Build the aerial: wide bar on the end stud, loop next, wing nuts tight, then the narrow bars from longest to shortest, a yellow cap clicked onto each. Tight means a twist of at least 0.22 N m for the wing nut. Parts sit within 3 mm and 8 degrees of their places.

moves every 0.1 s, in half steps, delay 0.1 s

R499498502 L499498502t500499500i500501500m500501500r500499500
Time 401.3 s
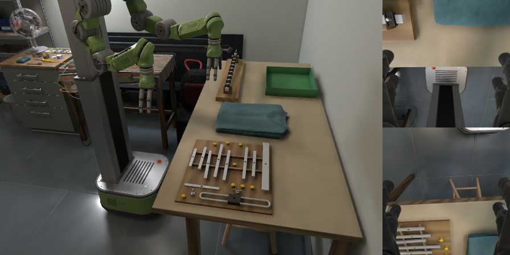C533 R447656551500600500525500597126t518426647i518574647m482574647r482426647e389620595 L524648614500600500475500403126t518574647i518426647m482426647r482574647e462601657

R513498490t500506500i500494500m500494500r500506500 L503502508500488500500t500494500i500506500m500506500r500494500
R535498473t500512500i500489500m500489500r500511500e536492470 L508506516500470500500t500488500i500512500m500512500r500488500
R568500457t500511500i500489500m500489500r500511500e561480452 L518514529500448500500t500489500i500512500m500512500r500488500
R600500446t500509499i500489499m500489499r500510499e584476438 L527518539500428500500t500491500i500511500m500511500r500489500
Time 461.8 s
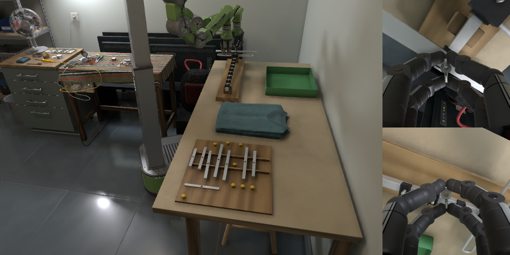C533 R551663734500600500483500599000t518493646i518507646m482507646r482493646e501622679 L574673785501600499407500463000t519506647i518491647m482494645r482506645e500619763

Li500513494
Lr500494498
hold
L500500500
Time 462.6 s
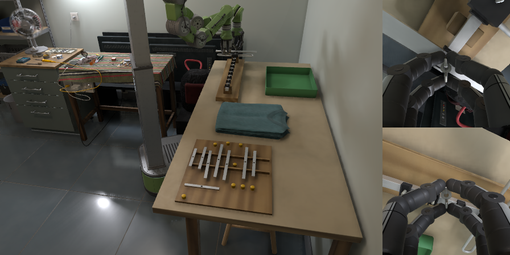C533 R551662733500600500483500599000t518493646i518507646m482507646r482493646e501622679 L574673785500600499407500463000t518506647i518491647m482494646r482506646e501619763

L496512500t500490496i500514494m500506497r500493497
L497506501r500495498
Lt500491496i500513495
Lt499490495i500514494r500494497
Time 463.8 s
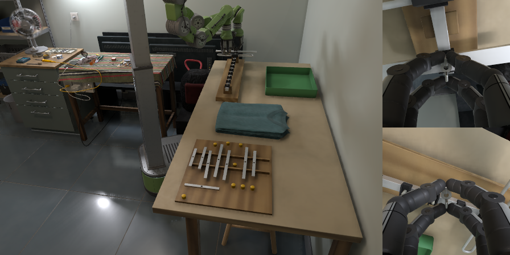C533 R551662733500600500483500599000t518493646i518507646m482507646r482493646e501622679 L575674786499600499408500538000t519506647i518492647m482495645r482506646e502618763

L499504497501626498500
L499504497503626499500
L497502497502628501500
L497504497502628501500
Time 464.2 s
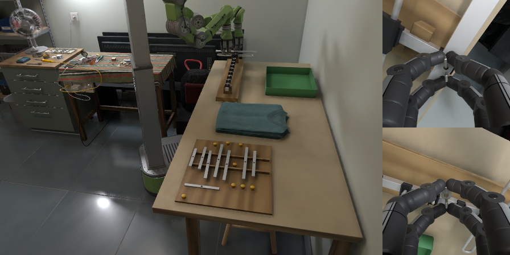C533 R551662733500600500483500599000t518493646i518507646m482507646r482493646e501622679 L576674785499600500483500599000t519506647i518491647m482496645r482506646e502617763

L496504498500626500500
L494502498501628498500
L494504498501628498500
L494504500500628500500
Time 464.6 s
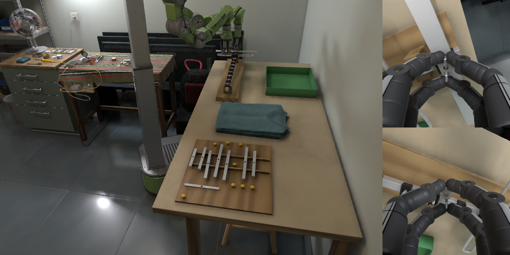C533 R551662733500600500483500599000t518493646i518507646m482507646r482493646e501622679 L575674784499600501558500581000t518506647i518491647m482496645r482506646e502616762

L494504500500626500500
L496504500500626500500
L495504502500626500500
L495504502498628499500
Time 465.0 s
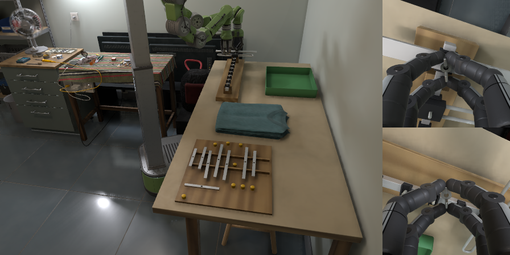C533 R551662733500600500483500599000t518493646i518507646m482507646r482493646e501622679 L575674784500600501600500495000t518506647i518491647m482496645r482506646e501616762

L494504504498628499500
L497504503500620500500
L497504503500578500500
hold
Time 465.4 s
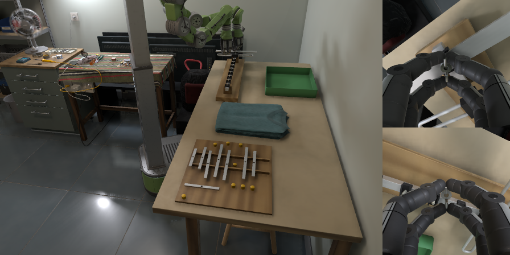C533 R550662733500600500483500599000t518493646i518507646m482507646r482493646e501622679 L574674784501600501562500422000t518506647i518491647m482496645r482506646e499615762

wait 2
L500500500500500500500
hold
L500500500
hold
Lt500493497i500510496m500505498r500494498
Lt500499500i500502500m500501500r500499500
Lt500501500i500499500m500499500r500501500
Lt500502500i500499500m500498500r500503500
Lt500502499i500499499m500497499r500503499
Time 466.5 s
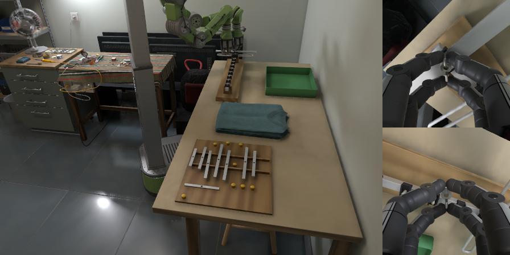C533 R551662733500600500483500599000t518493646i518507646m482507646r482493646e501622679 L574674784502600500557499418001t519507647i518490647m482495646r482507646e499615762

Lt500503500i500498500m500496500r500504500
Lt500505500i500496499m500494500r500506500
Lm500494501
Li500499500m500496501r500502501
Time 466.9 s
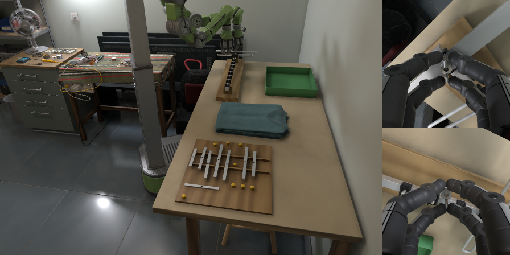C533 R551662734500600500483500599000t518493646i518507646m482507646r482493646e501622679 L574675784501600500557499418007t519510647i518488647m482491645r482511646e499615762

hold
L497496497
L498490499i500501500r500499500
L500480500499488502500
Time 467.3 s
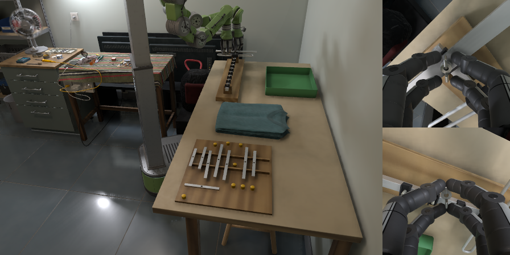C533 R551662734500600500483500599000t518493646i518507646m482507646r482493646e501622679 L574674784501600500557499418011t519513647i518486647m482487646r482514647e499615762

L501470503499458502500
L501468503499424502500
L502480501499398502500
L501494498500402500500
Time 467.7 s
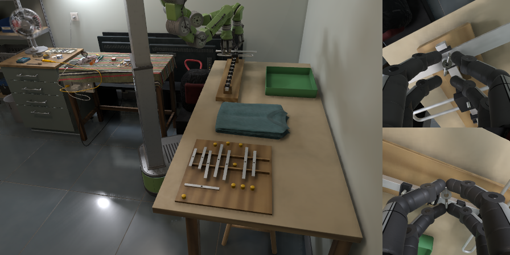C533 R551662734500600500483500599000t518493646i518507646m482507646r482493646e501622679 L575669785500600500583500445010t519513647i518487647m482487646r482513647e500613762

L497500497500442500500
hold
L498498499
hold
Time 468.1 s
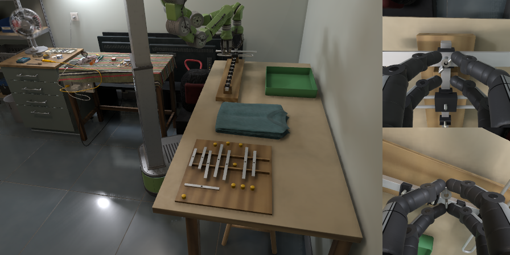C533 R551662734500600500483500599000t518493646i518507646m482507646r482493646e501622679 L575669785500600500598500478010t519513647i518487647m482487646r482513647e501614762

L498498499500482500500t500497500i500504500m500503501r500496500
L496500498500440500500t500493497i500509496m500508497r500491496
L498500499500402500500t500498500i500501500m500500501r500499500
L499498497500386500500t500496498i500505498m500505498r500495498
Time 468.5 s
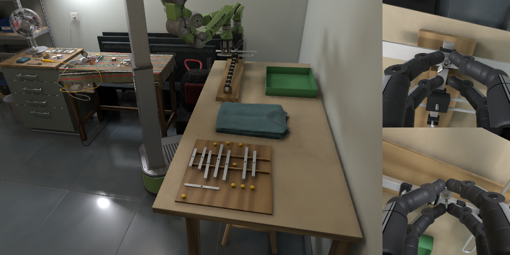C533 R551662734500600500483500599000t518493646i518507646m482507646r482493646e501622679 L574669785500600500600500505001t519509646i518492645m482491645r482508645e501614763

L499498497500382500500t500489495i500516493m500516493r500484493
L497500497500382500500t500499500i500500501m500501500r500500501
L499498497500382500500t500503502i500497502m500497502r500504502
L499498497500382500500i500496502r500504502
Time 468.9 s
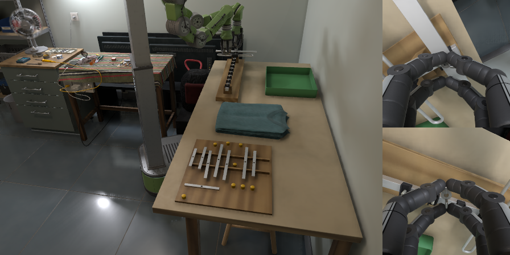C533 R551662734500600500483500599000t518493646i518507646m482507646r482493646e501622679 L575669785500600500571500571000t519506645i518494645m482494645r482506645e501616762

L498498499500382500500
L498498499500382500500
L498498499500382500500
L497498497500382500500
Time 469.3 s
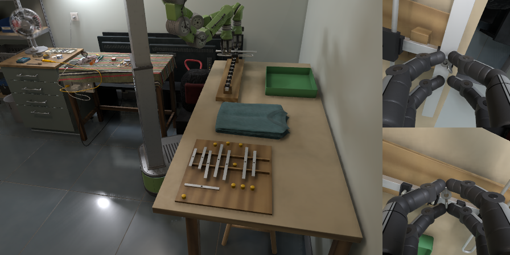C533 R551662734500600500483500599000t518493646i518507646m482507646r482493646e501622679 L575669785500600500484500599003t519509647i518491647m482491647r482509647e501617762

L497498497500382500500
L499498497500382500500
L498498499500382500500
L498498499500382500500
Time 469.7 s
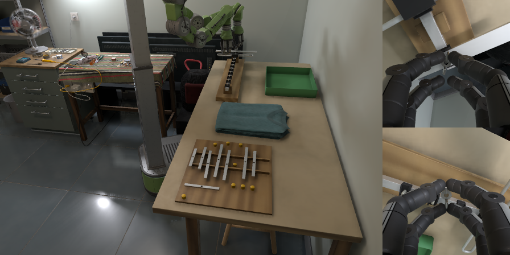C533 R551662734500600500483500599000t518493646i518507646m482507646r482493646e501622679 L575669785500600500422500562003t519509647i518491647m482491647r482509647e501617762

L496500498500382500500
L498506499500382500500
L498514499500418500500
L498518499500506500500
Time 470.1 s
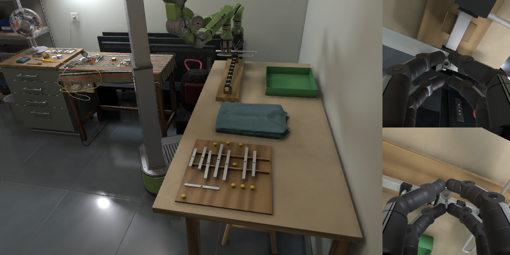C533 R551662734500600500483500599000t518493646i518507646m482507646r482493646e501622679 L575670785499600500401499483003t519509647i518491647m482491647r482509647e501618763

L497518497500586500500
L497510497501620498500
L496504498501626498500
L498500499500626500500
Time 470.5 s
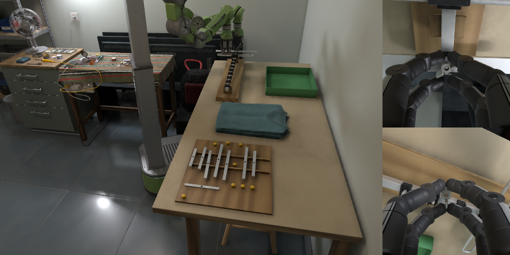C533 R551662733500600500483500599000t518493646i518507646m482507646r482493646e501622679 L575674785500600500405500530002t519509646i518491647m482491647r482509647e501618762

L498498499500628500500
L498498499500626500500t499502500
Ri501487494r501513494 L498498499500626500500
L498498499500626500500
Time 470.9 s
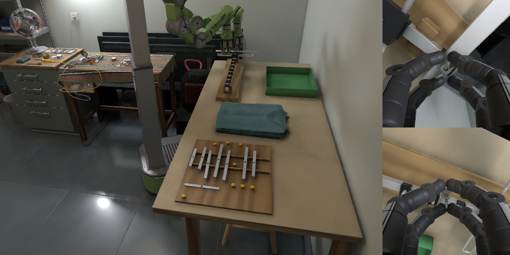C533 R551662734500600500483500599000t518493646i518507646m482507646r482493646e501622679 L575674785500600500464500593003t518509646i518491647m482490647r482509647e501618762

L498498499500626500500
L498498499500626500500
L498498499500626500500
L498500499500626500500
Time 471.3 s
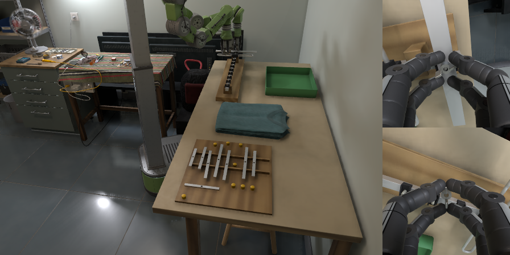C533 R551662734500600500483500599000t518493646i518507646m482507646r482493646e501622679 L575674785500600500551500586003t518510646i518491647m482490647r482509647e501617762

L498498499501626498500
L496498498501626498500t500500501
L498496499500590500500m500501499
L498486499500498500500
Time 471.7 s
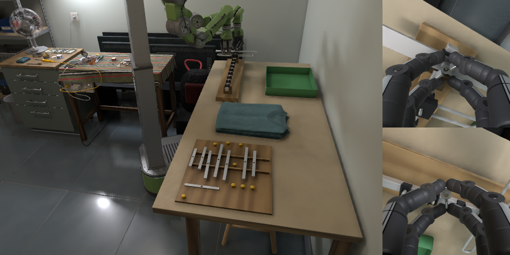C533 R551662733500600500483500599000t518493646i518507646m482507646r482493646e501622679 L575674785500600500599500515004t518510647i518491647m482490647r482509647e500616762

L498478499500416500500
L498476499500378500500
L499482497500374500500t500499499
L499490497502374501500m500499501
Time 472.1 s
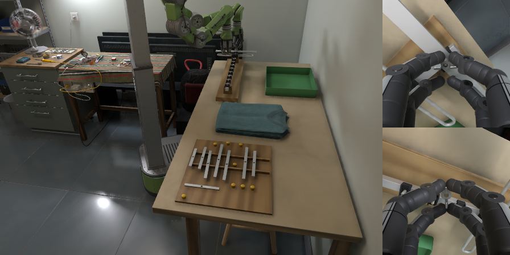C533 R551662734500600500483500599000t518493646i518507646m482507646r482493646e501622679 L575670785500600500575500566003t518510647i518491647m482491646r482509647e501616763

L499494497500374500500
L496498498500374500500
L498498499500374500500
L499498497500374500500
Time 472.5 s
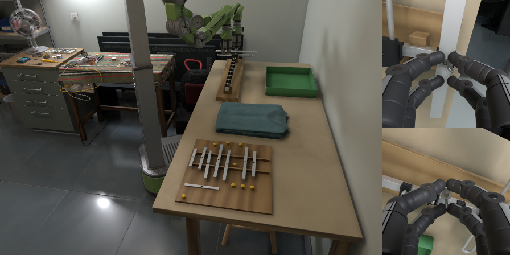C533 R551662734500600500483500599000t518493646i518507646m482507646r482493646e501622679 L575670785500600500495500600003t518509646i518491647m482490647r482509647e501617762

L499498497500376500500
L496500498500374500500
L498498499500374500500
L498498499500374500500
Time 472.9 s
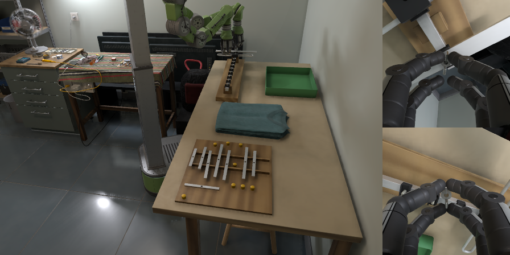C533 R551662734500600500483500599000t518493646i518507646m482507646r482493646e501622679 L575670785500600500419500559003t518509646i518491647m482490647r482509647e501617762

L499500497500374500500
L497506497500374500500
L496514498500412500500
L498520499501504498500
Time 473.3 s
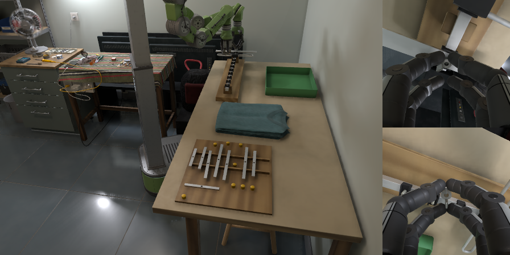C533 R551662734500600500483500599000t518493646i518507646m482507646r482493646e501622679 L575671785499600500403499475003t518509646i518491647m482490647r482509647e502618763

L498518499501584498500
L497510497500620500500
L496504498500626500500t500501501
L498500499500626500500t500502501
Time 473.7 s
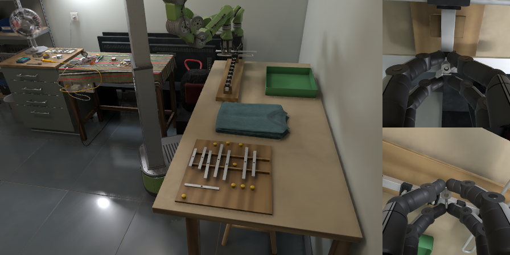C533 R551662733500600500483500599000t518493646i518507646m482507646r482493646e501622679 L575674785499600500405499531001t518508646i518491647m482490647r482509647e501618762

L497498501500626500500t500502501
L498498499500626500500m500501500
L498498499500626500500t500502501
L498498499500626500500
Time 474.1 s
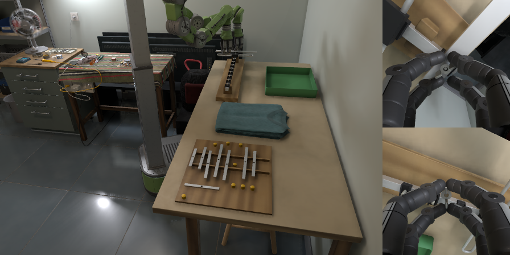C533 R551662733500600500483500599000t518493646i518507646m482507646r482493646e501622679 L575674785500600500465500594002t518509647i518491647m482490647r482509647e501618762

L498498499500626500500m500501499
L498498499500626500500t500502500
L498498499500626500500e500500500
L498498499500626500500
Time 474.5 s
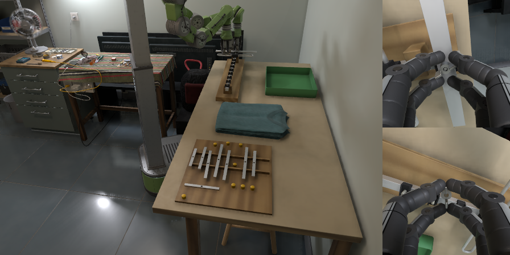C533 R551662734500600500483500599000t518493646i518507646m482507646r482493646e501622679 L575674785500600500551500586004t519510647i518491647m482490647r482509647e501617762

L498498499500626500500
L498498499501626498500
L496498498501608498500t500499500
L496498498500562500500
